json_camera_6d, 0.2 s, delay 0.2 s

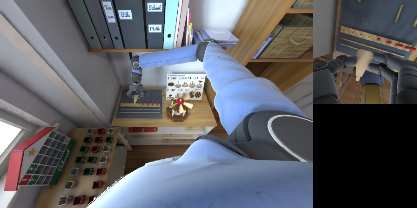R -189 -66 977, -17 55 82, 97 -6 24, 32, tips 0 -30 159, 15 28 160, -15 20 160. Base. Head -23 53. Camera 977, 0 -60 -80
{"arm": {"position": [-0.189, -0.066, 0.977], "rotation": [-0.184, -0.831, 0.525, 0.968, -0.061, 0.244], "gripper": 0.032, "thumb": [0.000, -0.030, 0.159], "index": [0.015, 0.028, 0.160], "middle": [-0.015, 0.020, 0.160]}, "base": [0.000, 0.000, 0.000], "head": [-0.403, 0.926]}

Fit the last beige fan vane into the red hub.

{"arm": {"position": [-0.071, -0.088, 0.968], "rotation": [-0.184, -0.839, 0.513, 0.945, -0.007, 0.328], "gripper": 0.017, "thumb": [0.000, -0.024, 0.157], "index": [0.015, 0.023, 0.158], "middle": [-0.015, 0.015, 0.158]}, "base": [0.000, 0.000, 0.000], "head": [-0.401, 0.925]}
